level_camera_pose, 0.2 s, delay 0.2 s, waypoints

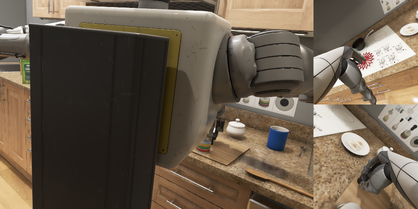R 282 388 1042, 0 100 0, 47 0 88, 18, tips 16 35 134, 26 71 135, 6 69 135, -11 44 66. L -223 147 1147, 0 100 0, -46 0 -89, 104, tips 9 10 133, 25 -112 135, 6 -113 135, -11 -113 131. Base. Camera 424, 3 25 97, 99 -10 0
R570597511500600500547500588018t500500500i500500500m500500500r500500500 L444537537500600500454500411104t500500500i500500500m500500500r500500500 B500500500

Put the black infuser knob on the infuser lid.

R570587511500600499547500588004t502527489i498485495m500488495r500501497 B500501500
